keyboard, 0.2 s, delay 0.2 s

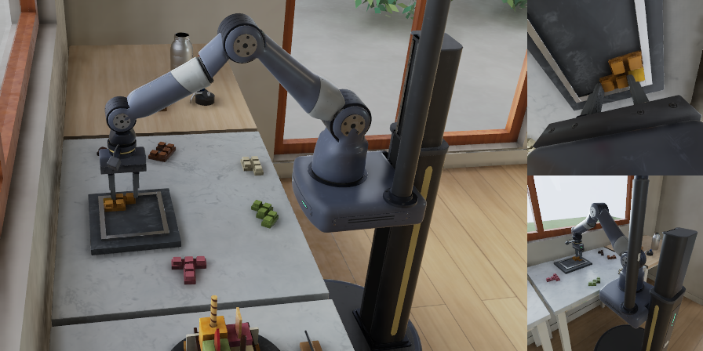R -295 971 1482, 0 100 0, -97 0 -24, 45. Base. Camera 1836, 3 52 86, 100 -6 0

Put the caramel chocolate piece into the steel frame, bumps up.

> d1 f1 w1 z10
